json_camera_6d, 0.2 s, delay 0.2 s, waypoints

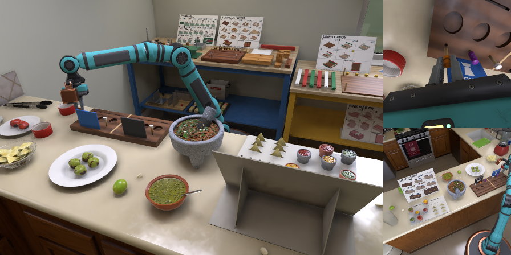R -558 -90 1382, 8 93 36, 99 -12 10, 15. Base. Camera 738, -5 -84 -54
{"arm": {"position": [-0.558, -0.090, 1.382], "rotation": [-0.140, -0.342, 0.929, 0.987, -0.123, 0.103], "gripper": 0.015}, "base": [0.000, 0.000, 0.000]}

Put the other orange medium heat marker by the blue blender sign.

{"arm": {"position": [-0.558, -0.081, 1.388], "rotation": [-0.142, -0.342, 0.929, 0.987, -0.121, 0.106], "gripper": 0.000}, "base": [0.000, 0.000, 0.000]}
